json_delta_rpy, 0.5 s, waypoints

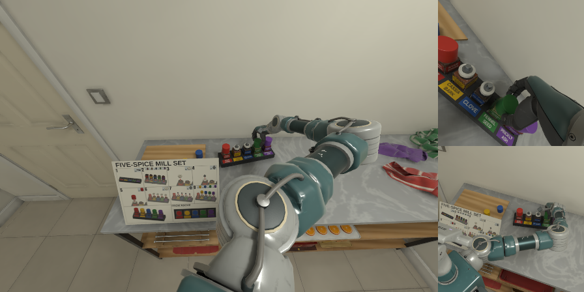R 76 -758 116, 0 2 -100, 69 -73 -1, 40, tips 14 18 124, 25 73 126, 6 74 125, -10 43 56, -22 42 51. Base. Head -70 45. Camera 76 -84 710, 24 -66 -71, -94 -34 0

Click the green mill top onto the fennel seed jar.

{"arm": {"position": {"x": 40.7, "y": 19.3, "z": 38.7}, "rotation": {"roll": 0.4, "pitch": 0.3, "yaw": -0.4}, "grip": 0.60, "thumb": {"thumb_x": 1.0, "thumb_y": -8.6, "thumb_z": -1.0}, "index": {"index_x": -1.0, "index_y": 8.6, "index_z": -0.6}, "middle": {"middle_x": 0.3, "middle_y": 9.3, "middle_z": -0.4}, "ring": {"ring_x": 0.0, "ring_y": -1.7, "ring_z": 5.8}, "little": {"little_x": 0.1, "little_y": -1.8, "little_z": 4.7}}, "base": {"forward": 0.1, "left": 0.0, "turn_left": 0.1}, "head": {"pan": 0.1, "tilt": 0.0}}
